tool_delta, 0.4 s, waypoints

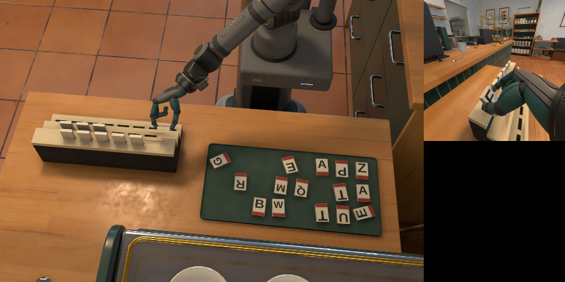R -136 1159 734, -8 69 -72, -100 -7 4, 18, tips 13 18 104, 13 59 105, 6 37 54. Base. Camera 1334, -1 86 51, 100 1 0

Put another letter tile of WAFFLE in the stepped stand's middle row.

R458610489493551499485t501516497i502484496m500500499 B500500500
